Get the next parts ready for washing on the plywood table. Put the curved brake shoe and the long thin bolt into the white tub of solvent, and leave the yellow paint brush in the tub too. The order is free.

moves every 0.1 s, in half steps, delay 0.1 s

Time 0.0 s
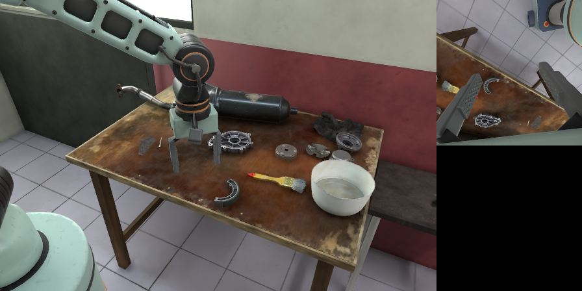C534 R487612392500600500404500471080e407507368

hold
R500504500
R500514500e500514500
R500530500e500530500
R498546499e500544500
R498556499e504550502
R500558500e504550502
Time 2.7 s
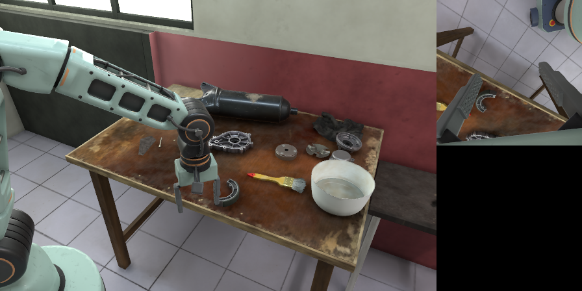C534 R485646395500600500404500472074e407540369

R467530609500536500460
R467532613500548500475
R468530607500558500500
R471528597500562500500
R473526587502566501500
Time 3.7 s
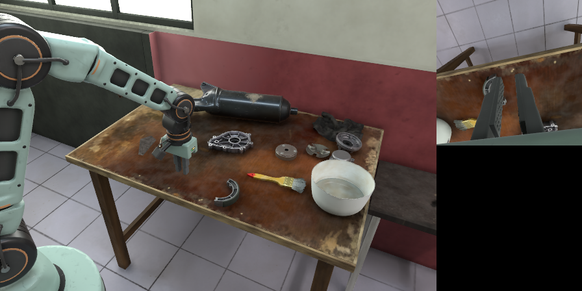C534 R471658438500600500416500554015e412544386

R475522583500566500500
R476522582500564500500
R476522582500564500500
R477524580500566500500
R474522581501566498500e501524554
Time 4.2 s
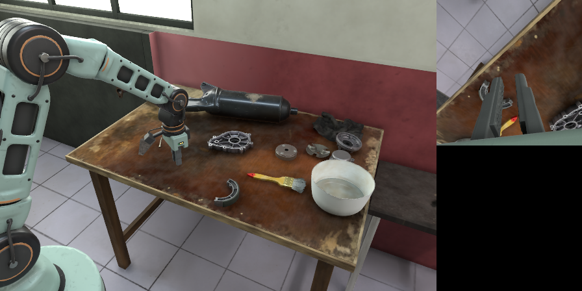C534 R465664457500600499454500589015e413549399

R476522582501566498500
R476522582503564499500
R473524583502564501500
R474524581502564501500
R474522581500566500500
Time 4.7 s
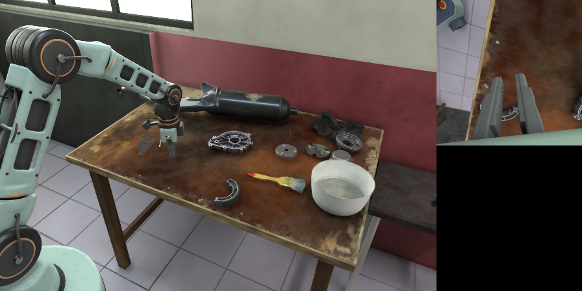C534 R459669476500600500505500600015e412555412

R476522582500566500500
R476522582500566500500
R476524582500564500500
R476524582501564498500
R476524582501564498500
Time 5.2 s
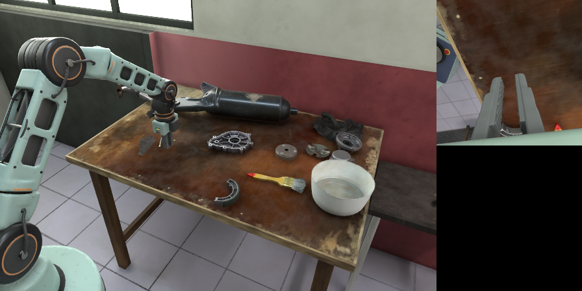C534 R453674495500600500554501584015e408565427

R474522581501566498500
R474522581502566501500
R475524583502564501500
R475524588500564500500
R472526595500564500500
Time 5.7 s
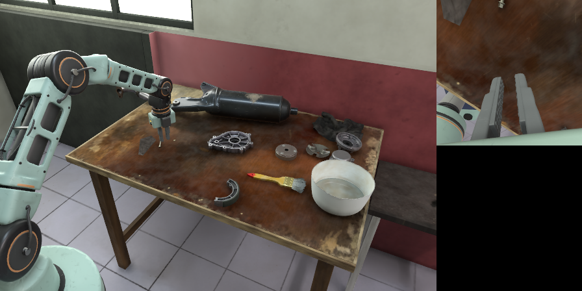C534 R447680514500600500589500546015e402577441

R467530604501558498500
R466532610501552498500
R469530605503536499500
R474526590502524501500
R483518563
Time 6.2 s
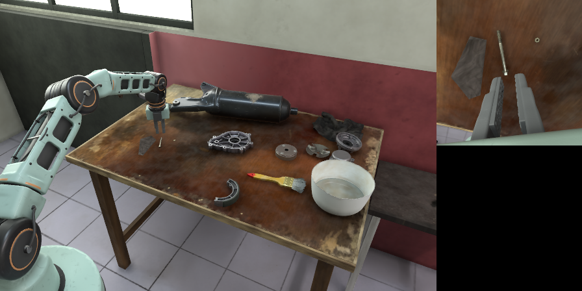C534 R439687538500600500600500508015e400600454

R489512541
R495504520
hold
R499498502
hold
hold
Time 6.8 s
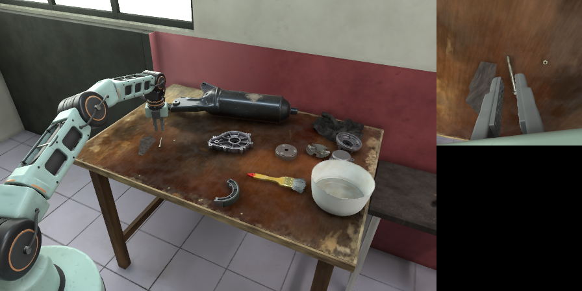C534 R437689545500600500600500505015e403613458

R502516501
R503534504
R502556505500498500500
R502562505
R501552503500498500500
R501536503
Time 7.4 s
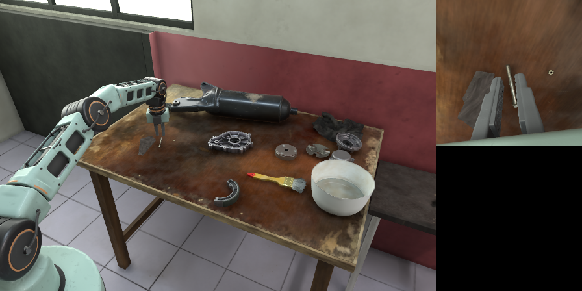C534 R437697546500600500600500506015e403619460

R500518500
hold
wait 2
R500504500500500500485
hold
hold
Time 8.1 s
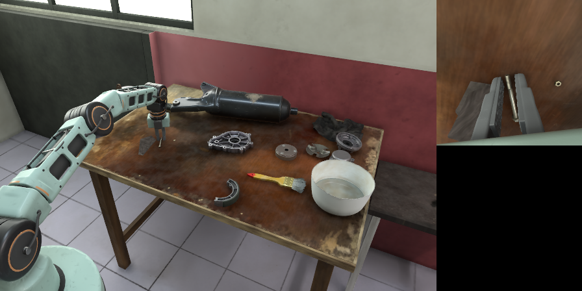C534 R437702546500600500600500506015e404622460

hold
hold
hold
R501494498
R501478498
R501452498
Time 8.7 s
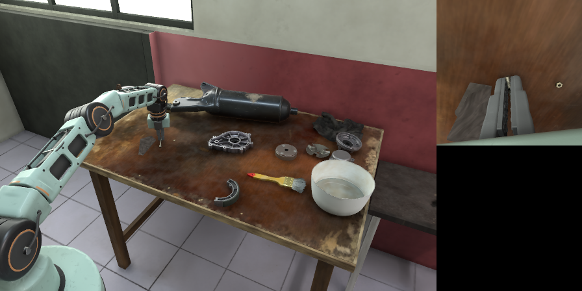C534 R437702546500600500600500506004e404623460

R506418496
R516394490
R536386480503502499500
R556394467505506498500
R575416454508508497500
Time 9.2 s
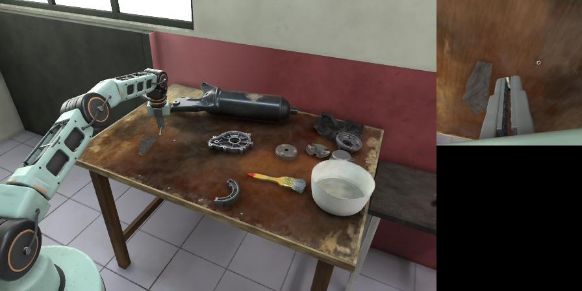C534 R440685545500600501600500506004e405612458

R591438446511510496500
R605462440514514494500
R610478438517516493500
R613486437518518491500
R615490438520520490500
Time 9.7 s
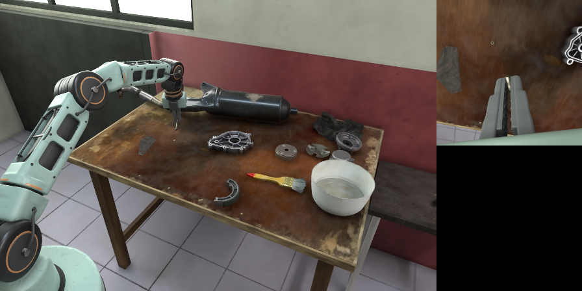C534 R461671533504599510600497496004e409593449

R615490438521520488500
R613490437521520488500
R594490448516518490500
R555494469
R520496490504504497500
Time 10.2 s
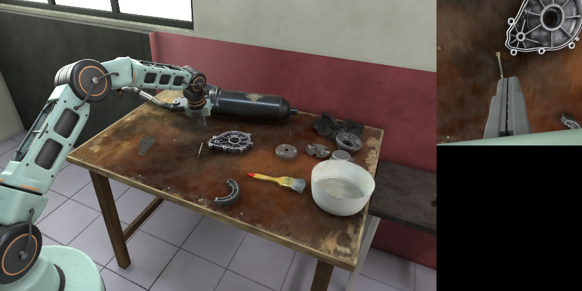C534 R487669520514596524598491480000e416583440

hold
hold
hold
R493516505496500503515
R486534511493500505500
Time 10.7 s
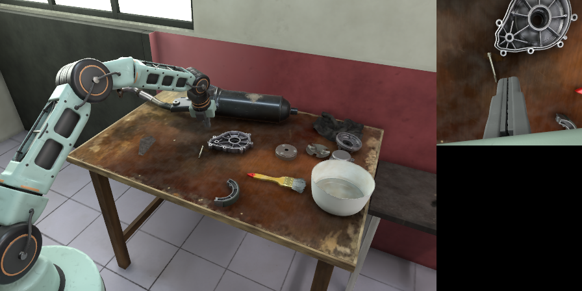C534 R490669518516595526597490478000e417583440

R476558517481500511500
R471570519472500516500
R468580520468500520500
R470582516468500520500
R477578511478500514500
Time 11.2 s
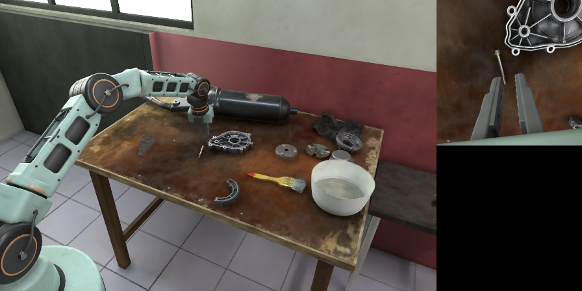C534 R485681522507599511598495479015e420598447

R485574508488500507500
R492566503
R497558501
R500544500
R500530500
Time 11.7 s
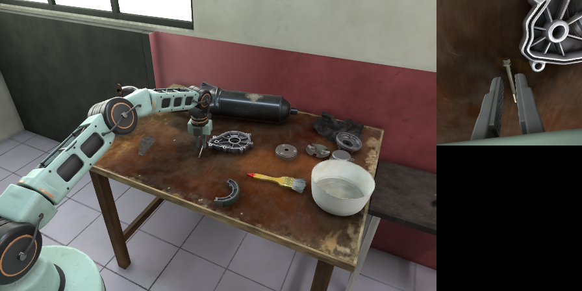C534 R482698524500600500598499479015e425616452

R501516498
hold
hold
R501504498500500500485
hold
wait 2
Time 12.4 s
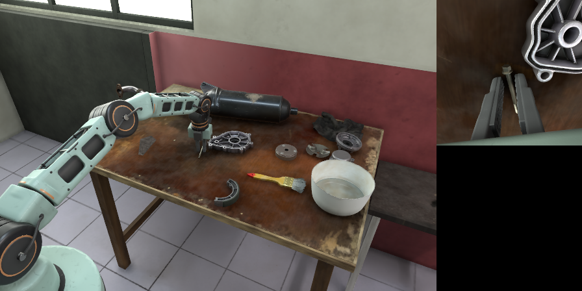C534 R481702524500600500598500479015e425617452

hold
R500500500
R500496500
R500478500
R500454500
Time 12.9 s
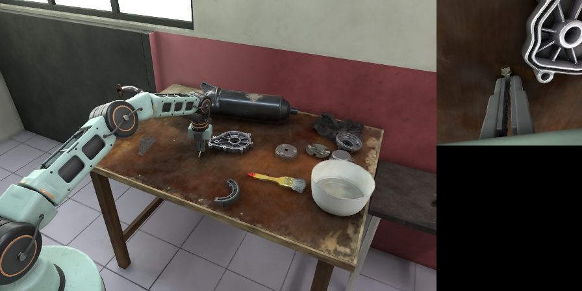C534 R482702524501600500598500479004e425618452

R504418497
R510392494
R527380482500504500500
R543384470500506500500
R566404456501510498500
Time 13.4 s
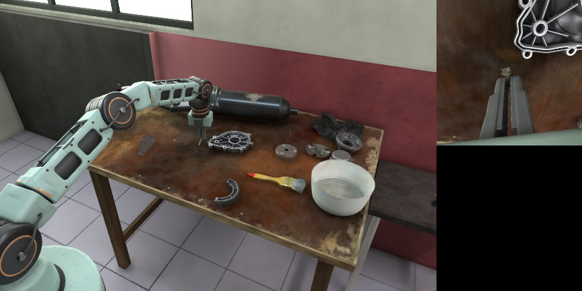C534 R483684523501600500598499479004e425609450

R583426447502512496500
R599452437503514493500
R608472433505516489500
R612484430507518486500
R613490432509518482500
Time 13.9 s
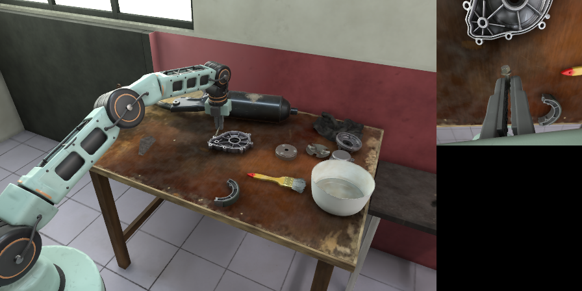C534 R503669511505600502595496469004e434604442

R615492432510518478500
R617492432512518475500
R617490432515518474500
R617490432518516473500
R617490432518516471500
